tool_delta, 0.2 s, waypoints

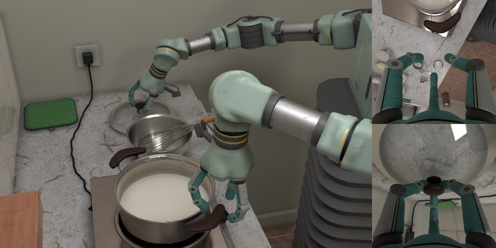R -162 888 1429, -43 90 9, -63 -22 -74, 29, tips 0 -22 146, 18 12 146, -20 11 146. L 65 629 666, -5 100 1, 49 1 87, 49, tips 0 33 147, 28 -16 146, -28 -16 146. Camera 937, 0 56 83, 100 0 0

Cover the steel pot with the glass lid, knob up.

R500500500501500500485t500510496i485490492m517492492 L490477498498495500501t500500500i499500500m500500500
